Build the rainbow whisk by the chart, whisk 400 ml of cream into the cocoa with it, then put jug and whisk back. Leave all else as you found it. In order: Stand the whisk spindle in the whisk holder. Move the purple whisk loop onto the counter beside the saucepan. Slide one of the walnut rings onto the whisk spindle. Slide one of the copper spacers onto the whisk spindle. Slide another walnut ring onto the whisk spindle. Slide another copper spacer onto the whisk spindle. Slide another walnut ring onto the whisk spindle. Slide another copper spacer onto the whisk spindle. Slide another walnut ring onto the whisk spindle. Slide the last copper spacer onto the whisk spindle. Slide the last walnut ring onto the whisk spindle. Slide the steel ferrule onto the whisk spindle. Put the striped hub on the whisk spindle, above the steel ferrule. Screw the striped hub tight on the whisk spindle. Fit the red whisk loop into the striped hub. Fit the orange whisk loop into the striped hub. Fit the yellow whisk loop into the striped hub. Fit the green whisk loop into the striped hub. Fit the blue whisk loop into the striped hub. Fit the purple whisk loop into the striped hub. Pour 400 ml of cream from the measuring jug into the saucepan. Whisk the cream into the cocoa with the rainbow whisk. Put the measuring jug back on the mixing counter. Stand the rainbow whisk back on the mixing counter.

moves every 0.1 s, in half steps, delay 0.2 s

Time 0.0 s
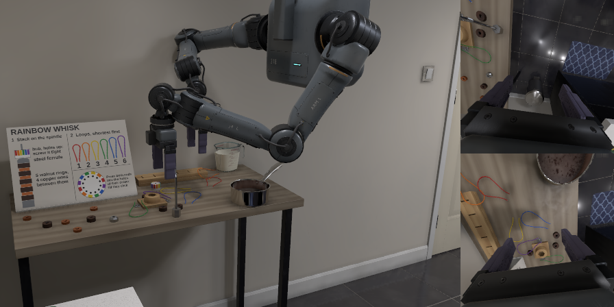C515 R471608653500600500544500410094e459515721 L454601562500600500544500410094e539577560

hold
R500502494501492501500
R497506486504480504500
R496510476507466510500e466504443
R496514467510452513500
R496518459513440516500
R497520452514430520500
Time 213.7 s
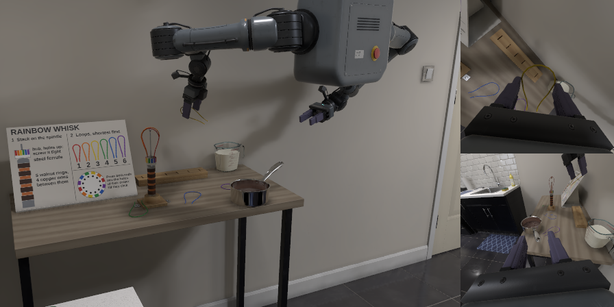C515 R579592716427529438434493574043e679509738 L464576700481586546552469580065e453508599

L515452521511514506500
L507476510
L501492504501502501500
hold
hold
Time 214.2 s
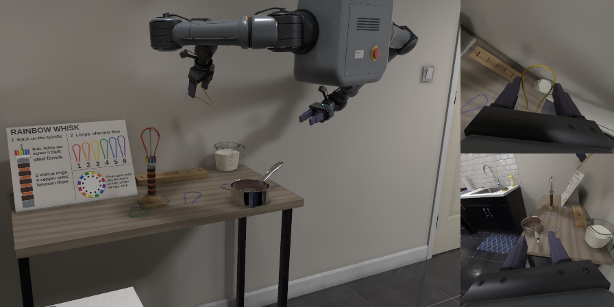C515 R579592716427529438434493574043e679509738 L468562707483580558564465568065e453505598

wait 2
B500503503
B499509514
B497517530
L496500496 B496526545
B495532556
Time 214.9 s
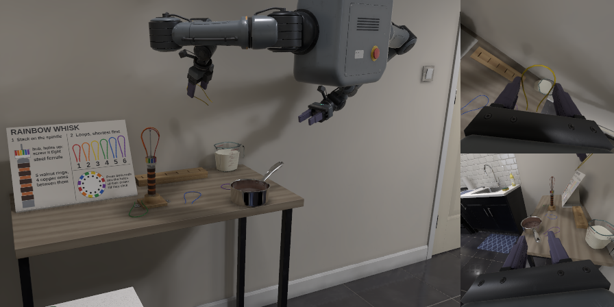C515 R575592714429529436431493573043e671509739 L465562702481580558562465570065e452505589

B493537564
B492539569
B493539569
B493537565
B494533558
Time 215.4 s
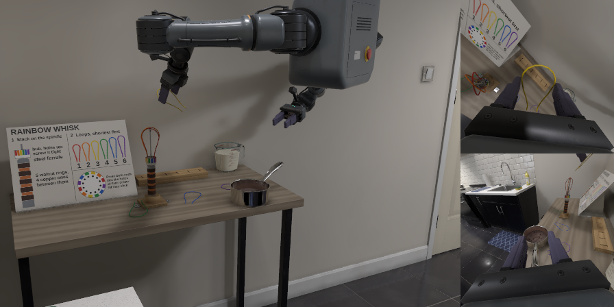C515 R543592692446529421416493554043e629509739 L439562654468580551544465582065e453505539

B495527547
B497519534
B499510519
hold
hold
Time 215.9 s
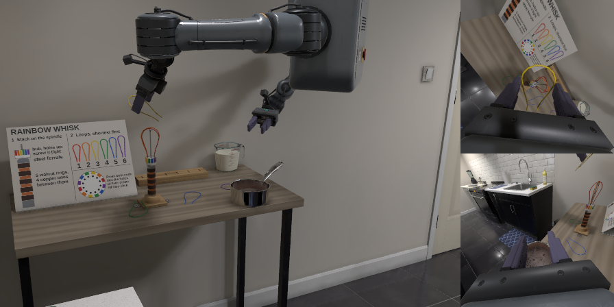C515 R523592669462529412408493538043e603509733 L427562613459579545529465589065e461505508

hold
hold
hold
hold
hold
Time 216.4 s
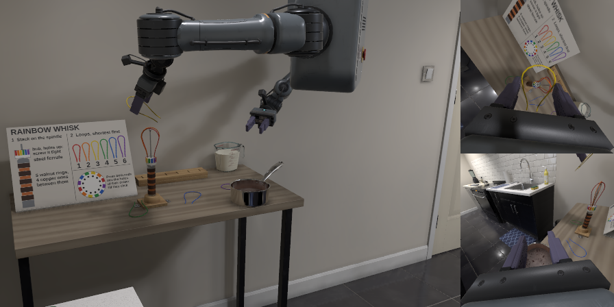C515 R523592670462529412408493538043e603509733 L428562613459580544528465589065e461505508

L503500523504508507500
L507500550510516516500
L510502572514524523500
L512498589520530531500
L516490602524532541500
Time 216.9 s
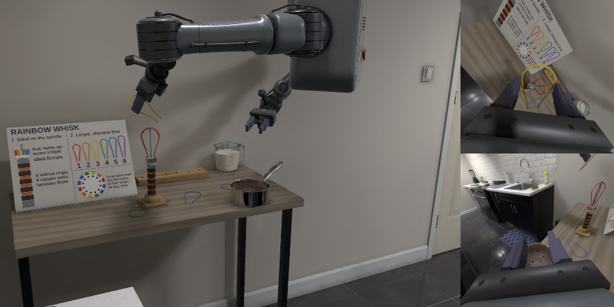C515 R523592669462529412408493538043e603509733 L429562623457572554542463583065e460509510

L519484602525530551500e501546516
L517478579525520557500e507552516
L512474552524508558500e514572509
L507476521518496555500e517574511
L499482490511486551500e520570511
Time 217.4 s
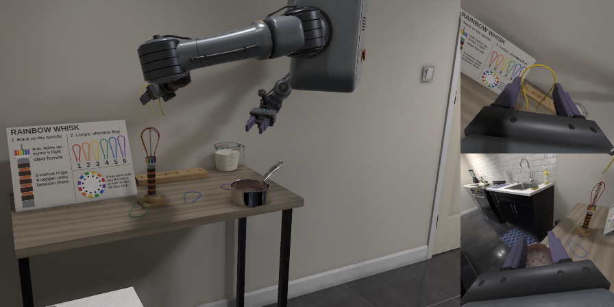C515 R523592669462529412408493538043e603509733 L433558646445535576573476564065e462523515

L492494466504478544500e523566509
L492510452498476533500e520554511
L493524459497482520500
L494534477499490510500
L499528493
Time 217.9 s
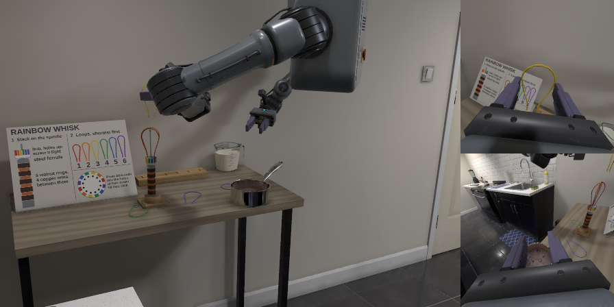C515 R523592670462529412408493538043e603509733 L432558638426511566567499575065e467538517

L500514500
hold
hold
L500500500
L500512500500498500500
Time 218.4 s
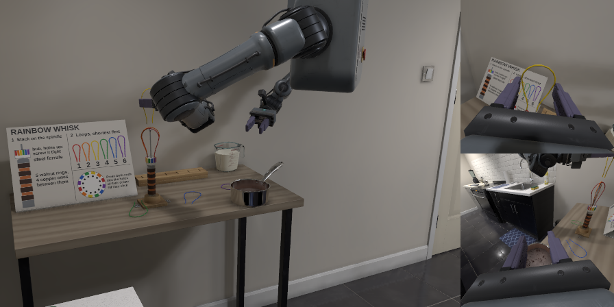C515 R523592669462529412408493538043e603509733 L431562637425510565565500576065e467540518

L501524499499496499500
L501534499
L500540500500498500500
L500552500
L500564500
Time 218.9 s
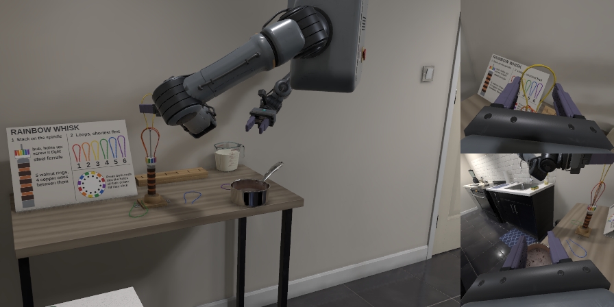C515 R523592669462529412408493538043e603509733 L431569637423510563564500577065e469544520

L501570501
L501570501e514524517
L501560499
L500548500
L500530500
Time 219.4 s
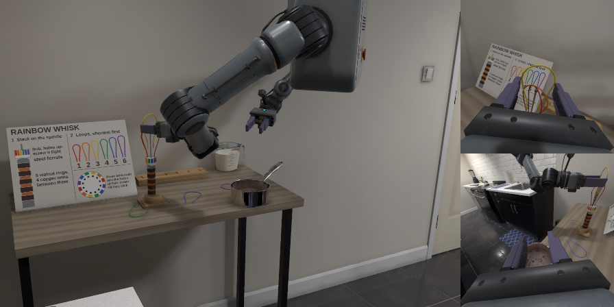C515 R523592670462529412408493538043e603509733 L431587637423510563564500577065e473551524

hold
hold
hold
hold
L501506499
L500512497500498500500
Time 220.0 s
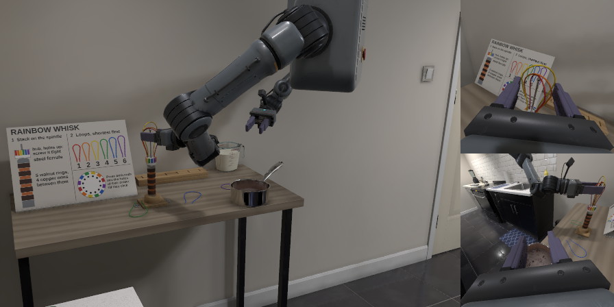C515 R523592669462529412408493538043e603509733 L432591637423510563564500577065e474553525

L501516499
L500514500
L500510500
hold
hold
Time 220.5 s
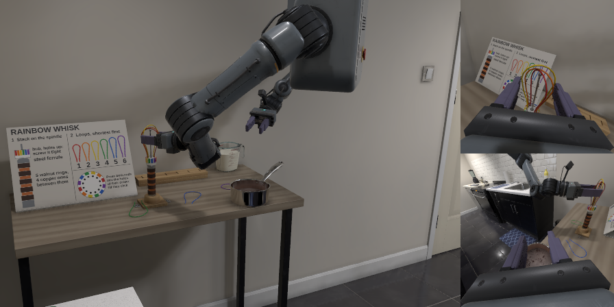C515 R523592670462529412408493538043e603509733 L432594637423510563563500578065e475555526

hold
hold
L500498500500500500510
hold
hold
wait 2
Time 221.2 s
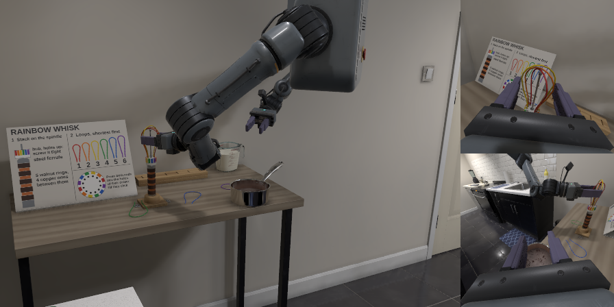C515 R523592670462529412408493538043e603509733 L432594637423510563563500578065e475555526

hold
L499500501499500499500
L496492504492500489500
L491480506485500479500
L490474507479502473500
